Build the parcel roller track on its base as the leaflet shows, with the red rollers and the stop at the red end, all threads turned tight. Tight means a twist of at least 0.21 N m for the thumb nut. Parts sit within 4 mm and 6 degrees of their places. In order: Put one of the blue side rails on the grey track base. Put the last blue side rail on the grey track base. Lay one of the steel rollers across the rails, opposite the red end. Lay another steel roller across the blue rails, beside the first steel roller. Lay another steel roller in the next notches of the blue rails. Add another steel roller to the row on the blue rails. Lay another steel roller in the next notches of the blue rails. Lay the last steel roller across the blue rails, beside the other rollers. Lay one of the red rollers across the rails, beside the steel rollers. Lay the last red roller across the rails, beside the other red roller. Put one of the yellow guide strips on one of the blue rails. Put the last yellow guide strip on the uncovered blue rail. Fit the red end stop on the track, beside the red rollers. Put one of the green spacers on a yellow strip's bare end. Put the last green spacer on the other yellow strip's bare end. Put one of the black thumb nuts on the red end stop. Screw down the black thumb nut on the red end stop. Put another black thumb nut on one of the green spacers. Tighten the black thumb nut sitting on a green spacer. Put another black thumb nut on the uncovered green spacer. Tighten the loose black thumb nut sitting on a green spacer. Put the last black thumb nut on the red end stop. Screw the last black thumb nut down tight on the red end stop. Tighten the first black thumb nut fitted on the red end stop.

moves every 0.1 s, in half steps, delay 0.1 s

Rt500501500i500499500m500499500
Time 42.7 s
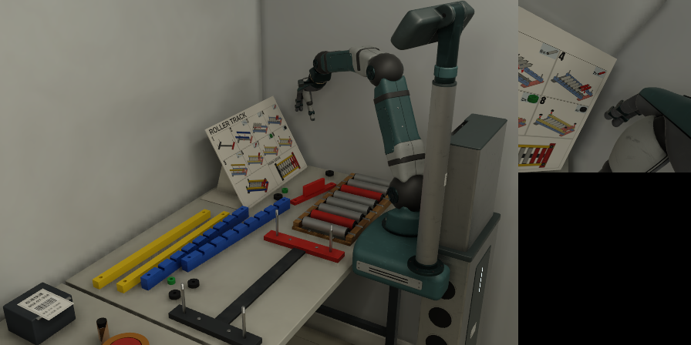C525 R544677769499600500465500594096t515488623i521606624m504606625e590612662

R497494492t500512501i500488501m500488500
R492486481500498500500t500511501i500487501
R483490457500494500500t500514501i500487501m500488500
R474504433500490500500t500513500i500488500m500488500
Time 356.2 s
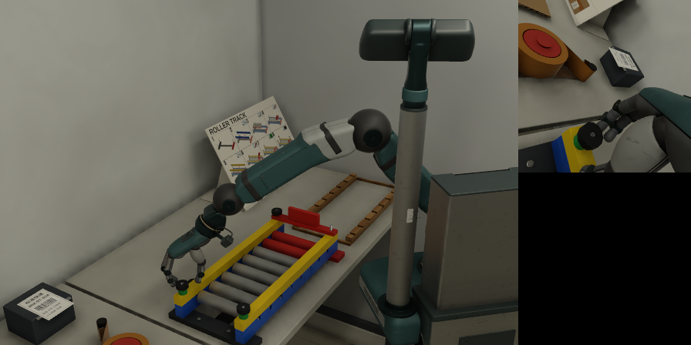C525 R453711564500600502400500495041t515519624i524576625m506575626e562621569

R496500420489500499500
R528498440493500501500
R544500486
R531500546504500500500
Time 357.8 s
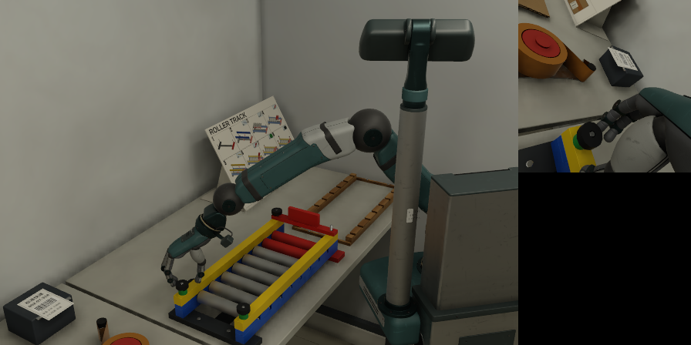C525 R453711564499600502400499495041t515519624i524576625m506574626e562621569

R497500421489500499500
R527498442
R542500487
R530498545504502500500
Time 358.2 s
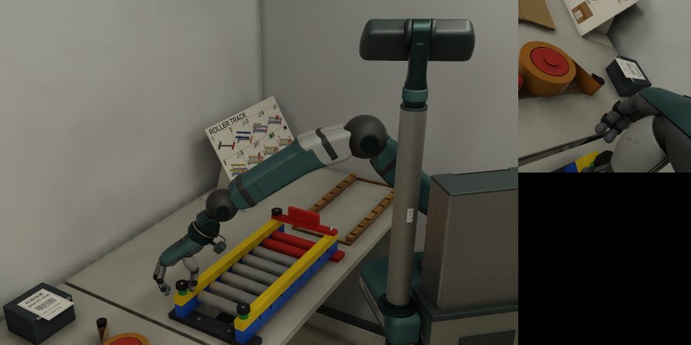C525 R452712553500600498400500495041t515518624i524575625m506574625e561622566

R504498580509500500500
R476502564507500499500
R461502526
R482500483498500499500
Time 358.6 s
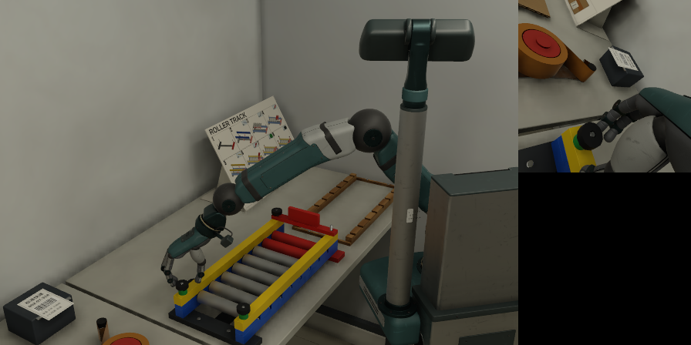C525 R453711564500600502400500495041t515519624i524576625m506574626e562621569

R511500463496498500500
R518498471504490502500
R508500488513480502500
R502502496517476501500
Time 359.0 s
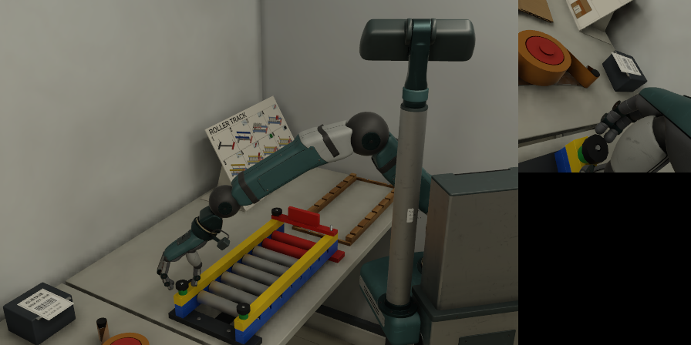C525 R452711559499600503400499492040t515519624i524574625m506574625e561622567

R502500496518476504500
R503500495518476504500
R502500496516478503500
R501500498510486502500
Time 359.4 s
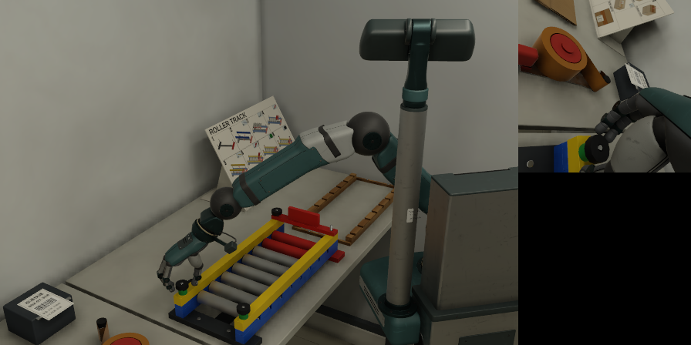C525 R453712559496599515403500474040t515519624i524574625m506574625e561621566

hold
hold
R501500498507490503500
R504500497514482507500
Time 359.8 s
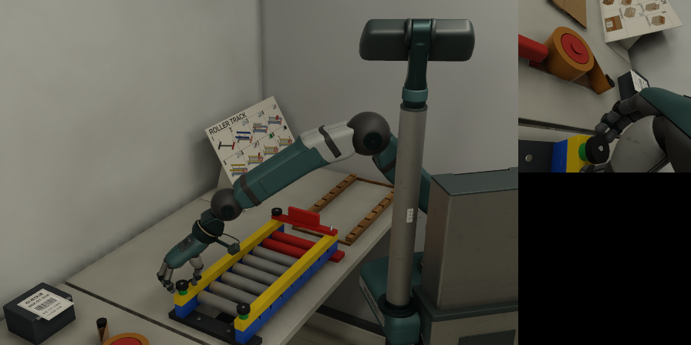C525 R453712559493598519405500468040t515519624i524574625m506574625e562621566

R503498499511486505500
hold
hold
R500500500
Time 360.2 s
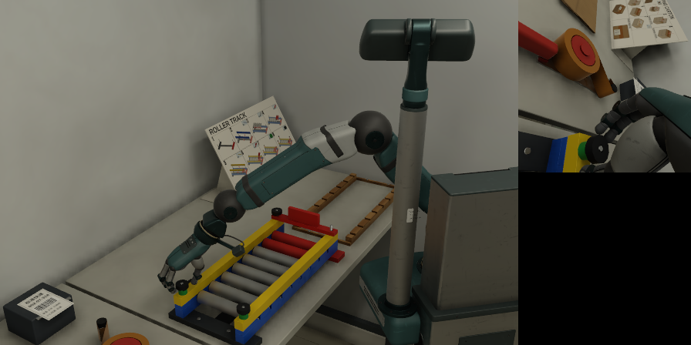C525 R453712559488596525409500459040t515519624i524574625m506574625e563620566

Rt500505500i500495500m500495500
hold
Ri500495500m500495500
Rt500504500i500495500m500494500
Rt500504500i500495500m500499500
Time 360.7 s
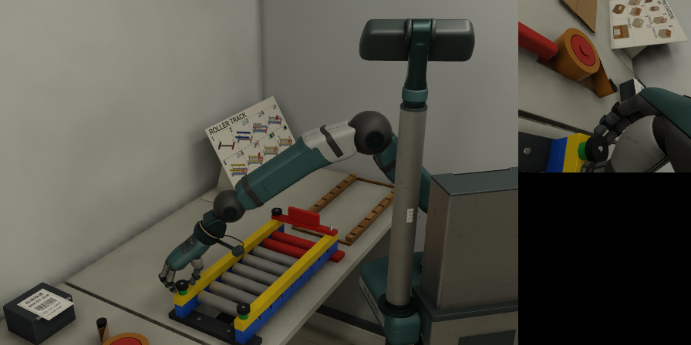C525 R453712559488596525409500459031t515523624i524570625m506570626e562621566

Rt500504500i500501500
Rt500505500i500501500
Rt500501499i500498499m500498499
Rt501511497i499490498m500492497
Rt502521493i498485496m499486495
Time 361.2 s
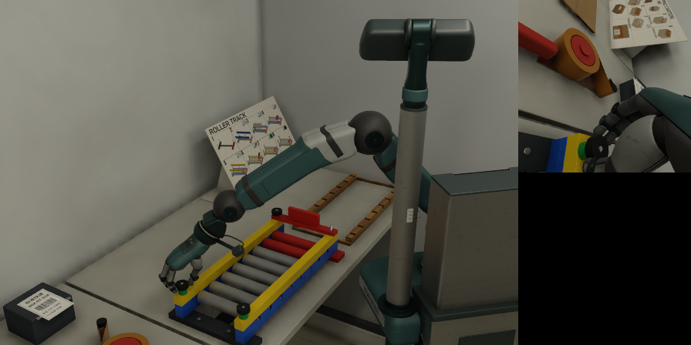C525 R453712559488596525409500459027t516527624i524569625m506569626e562620566

R500500500498502499500t503529489i498482495m499483494
R499500502491512496500m499485494
R498498504483524494500t503529489
R498498504479528492500
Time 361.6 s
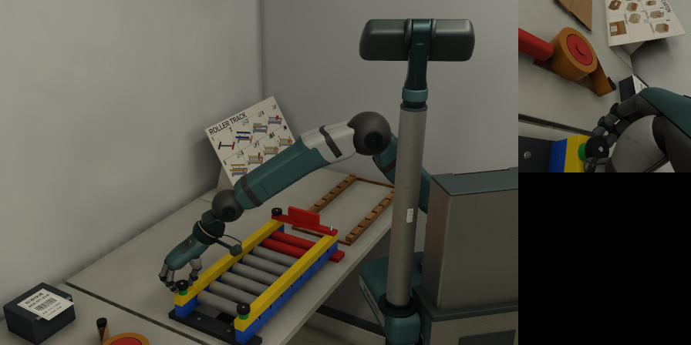C525 R452712558492597521406500465022t514529624i525566625m506566625e562621566

R499498506478530494500
R499500506478530496500t506529489
R499498506479530497500
R499498506479530497500t509529489m500487495
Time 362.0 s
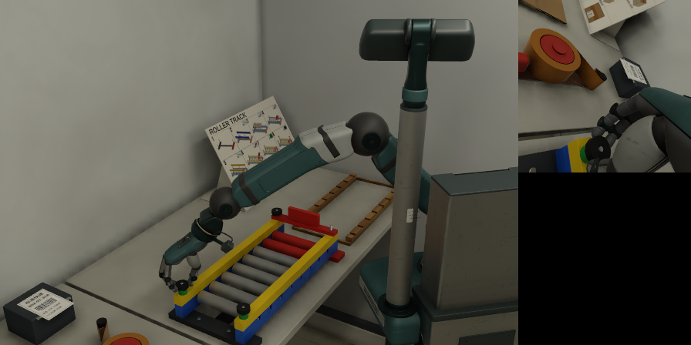C525 R452712558499600506401499487021t511529624i525565625m506566624e561622567

R501500507478530499500
R501500507478530500500t511529488
R502500505478530500500
R502500505479530503500t512529489
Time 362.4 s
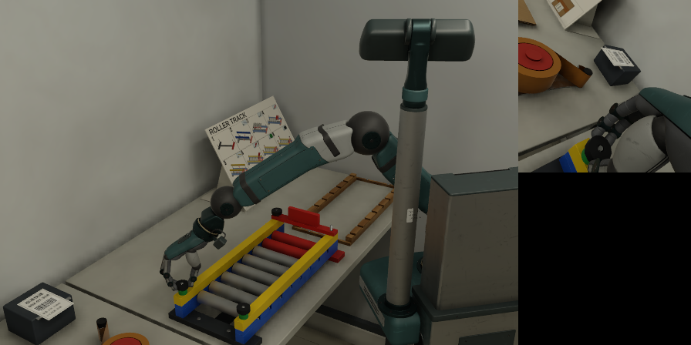C525 R452712559499599490400500510021t510530623i525565625m506566624e561621568

R502500505478530505500
R502500505478530505500t513528489i496485495
R504502506477530507500
R504502506476530509500t515529488
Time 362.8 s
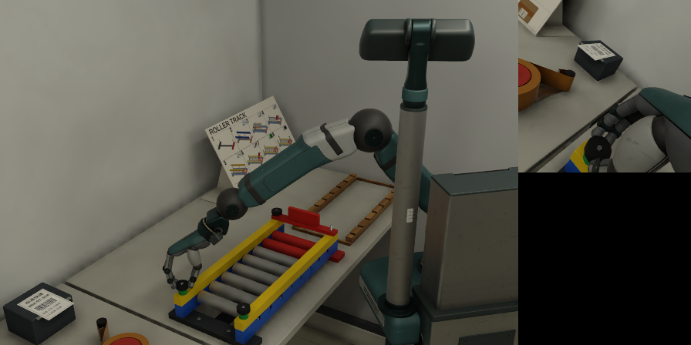C525 R453712559491596475405500531021t510530623i525565625m506566624e563620568

R504502506478526509500
R503502504487516505500
hold
Rt516528489i497483494
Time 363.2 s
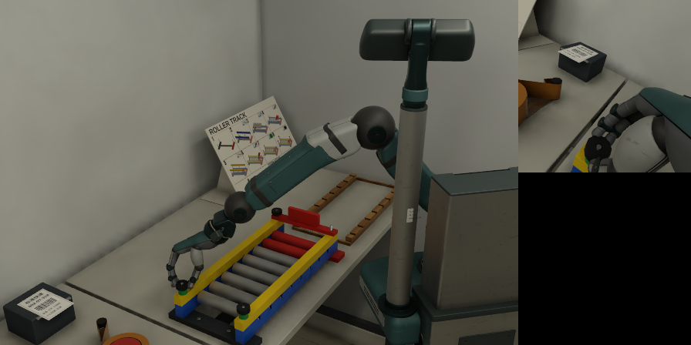C525 R453712559482592465411500545021t510530623i525566626m506567624e565619569

R499500502497502501500
hold
hold
R499500502504496497500t512522493i497487496m499489497
R497500501510490494500t505508498i499496499m500496499
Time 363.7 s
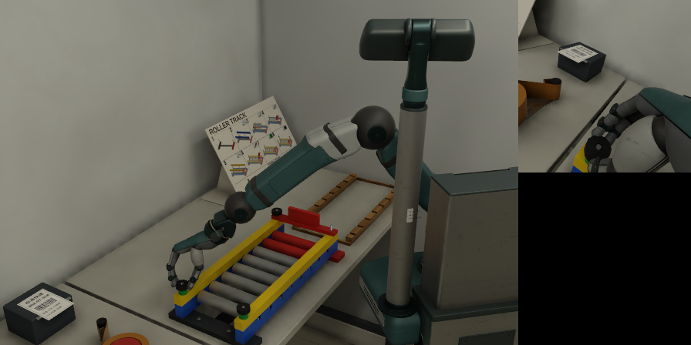C525 R453712559482592465411499545021t511530623i525566626m506566624e565619569

R496500498516482494500t500499500i500501500m500501500
R496498498519478493500t500497500i500503500m500503500
R497500496519476493500t500496500i500505500m500506500
R497500496520474494500t502492500i499508499m500509500
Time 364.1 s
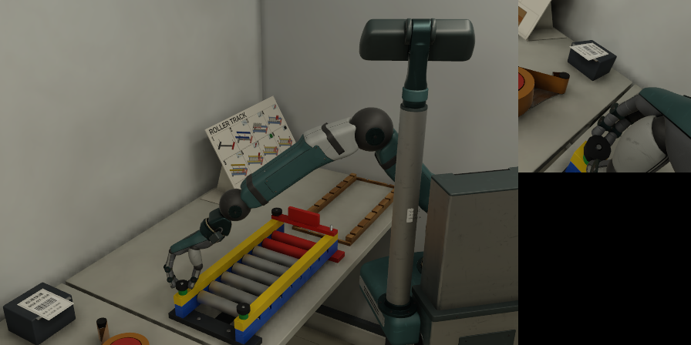C525 R453712559490596474406500533025t511527624i525568626m506568625e563620569

R499498497520472494500t503492501i499505500m500505501
R500498496520472496500t503495501m500501501
R500498496521472499500t502499500
R500500496520472500500
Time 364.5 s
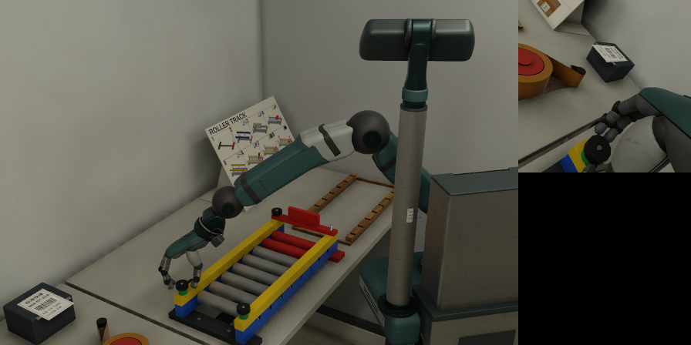C525 R452712559498599488401500513040t513520624i524574626m506575625e562621568

R499498497520474500500t501501500
R499498497520474500500
R502500496519472502500
R503502495519472502500
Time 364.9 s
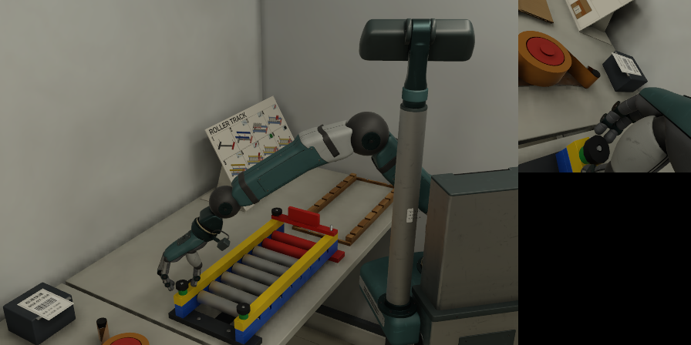C525 R452712559499600503400500492038t515520624i524574626m506573625e561622567

R502500496521472503500
R502500496520472505500
R504500495519474507500
R504500497518476509500
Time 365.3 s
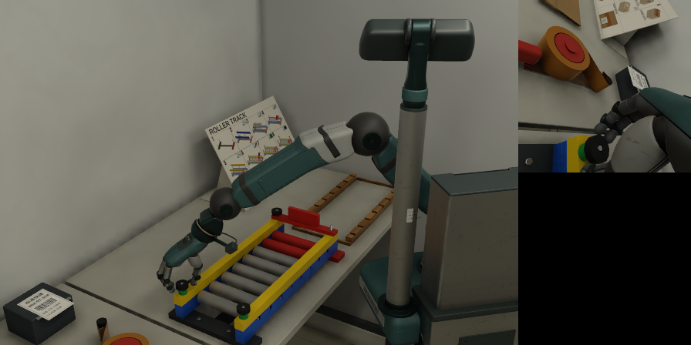C525 R452712559494598518405500470038t515520624i524574626m506573625e561621566

R501500498511486505500
hold
hold
R500498500500500500500
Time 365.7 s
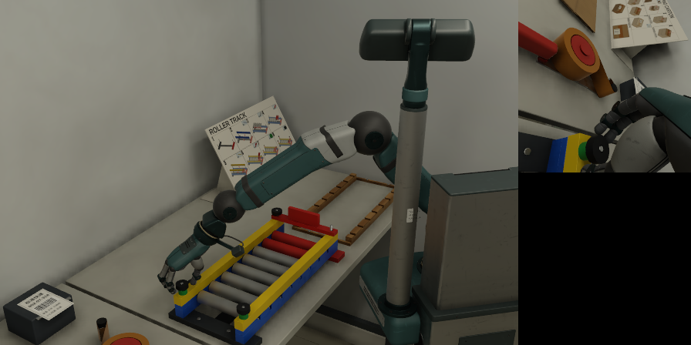C525 R453712559489596525409500460038t515520624i524574626m506573625e562621566

Rt500505500i500493500m500495500
hold
Ri500493500m500494500
Rt500504500i500493500m500494500
Rt500504500i500498499m500494500
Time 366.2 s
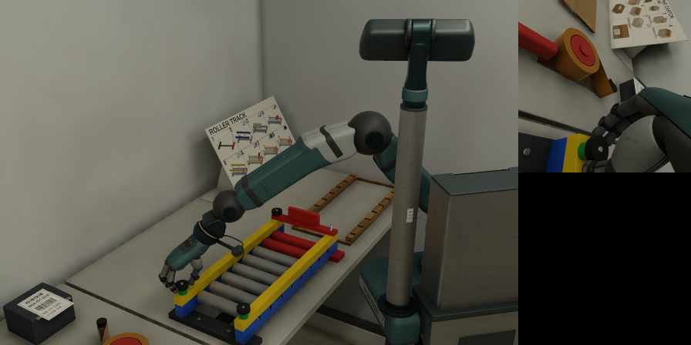C525 R452712558489596525409500459027t515525624i524567626m506567626e562621566

Rt501504499i499495499m500497499
Rt502516496i498490497m500493497
Rt503526491i498485495m499488494
R502500501498502499500t503530489i497483494m499486493
R501500503491512496500t503530489i497482494m499485494
R498498504483522494500m500485494
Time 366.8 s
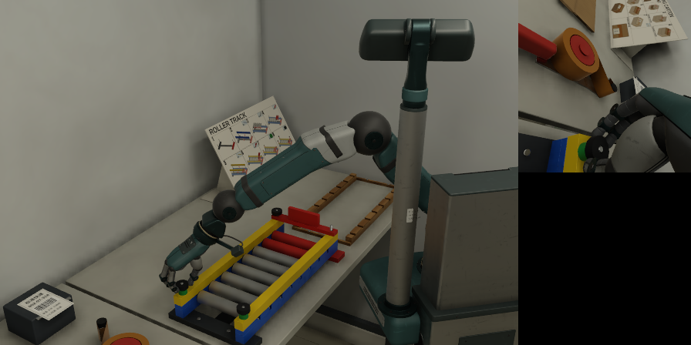C525 R452712558490597524408500461023t515527624i524565626m506565625e562621566

R498498504479528492500
R499498506478530494500
R499500506478530496500
R501500507479530497500
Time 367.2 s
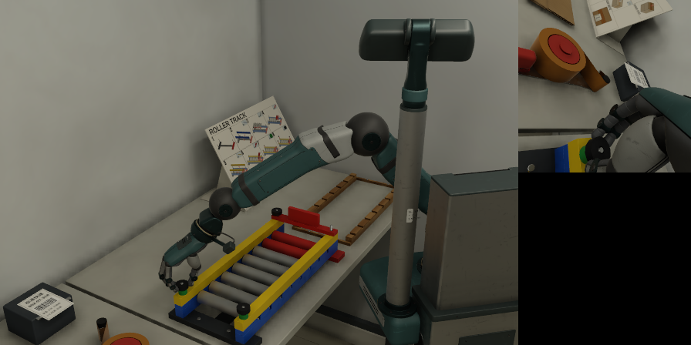C525 R452712558498599510402499481022t512527624i524563625m507566625e561622567

R500500509479532497500t509530489i497486495
R502500510478532499500
R502500510478532500500
R502500510478532500500t513530489m498483493
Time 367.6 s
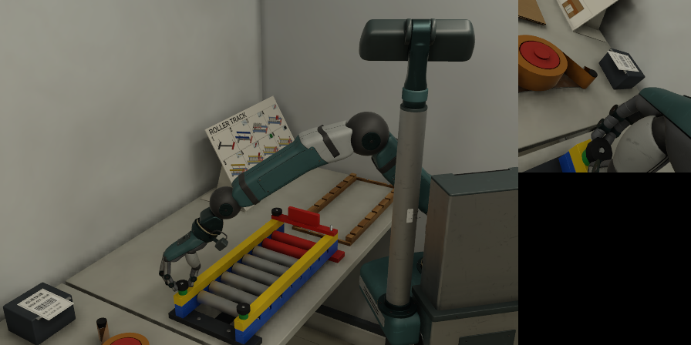C525 R452712558499600494400499503021t509528623i524562625m507567625e561621567

R503500512477532502500
R505500513476532504500
R506502510476532504500
R506502510475530506500t513529489i498486495
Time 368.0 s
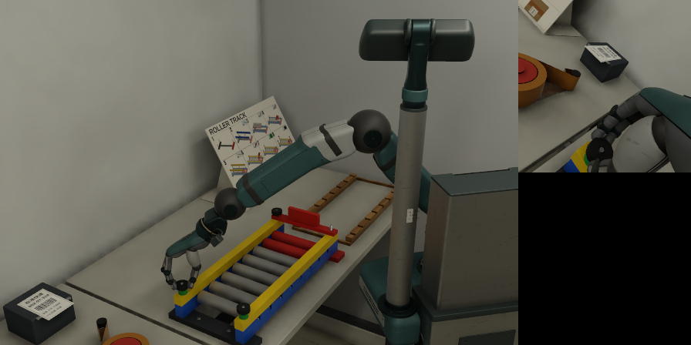C525 R452712558493597479403499526021t510529624i524562625m507567625e563620568

R506502512476530509500
R506502512476528509500
R506502510485518504500t515528489m498480493
R505502509493508501500
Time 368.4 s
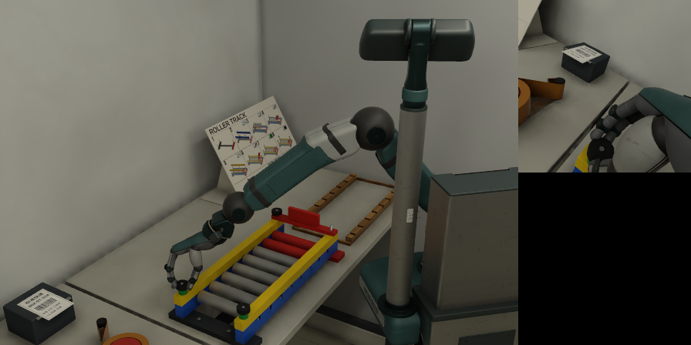C525 R452712558482592466410499544021t510530623i525562626m507568625e564619569

Rt516528489i496485494
hold
R503500508498502499500t512521493i497488496m499484495
R501500507504498497500t504508499i499496499m500495499
R502500505509490495500t499499500i500501500m501501500
